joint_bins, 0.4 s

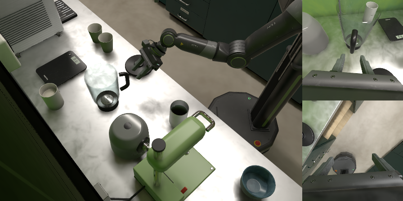R joints 48 11 68 13 -115 8, 641 -235 239, 0 0 -100, 0 -100 0, 110. L joints 32 -2 70 -28 -64 -140, 707 233 156, 63 33 -70, 47 -88 0, 43. Torso joints 916. Camera 593 963 1034, 4 -55 -83, -100 -6 -1

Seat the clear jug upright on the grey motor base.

128 128 127 128 128 128 255 131 131 120 130 135 130 99 128
